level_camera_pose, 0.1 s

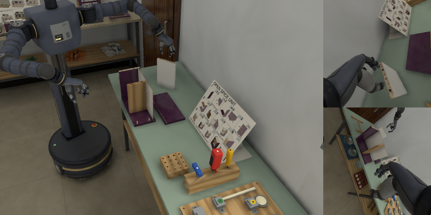R -405 890 1179, 27 94 -21, 63 0 78, 45, tips 15 17 125, 24 77 126, 6 77 125, -10 40 66, -21 39 60. L 41 957 1769, 0 100 3, -91 -2 42, 45, tips 15 -17 124, 24 -77 126, 6 -77 125, -10 -40 66, -21 -39 59. Base. Camera 2086, 0 63 78, 100 -1 0
R399723545527594479563500578045t500500500i500500500m500500500r500500500l500500500 L510739692500600503409498542045t500500500i500500500m500500500r500500500l500500500 B500500500

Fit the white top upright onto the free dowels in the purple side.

L510739693502600501417502556045t500500501m500499500r500500499
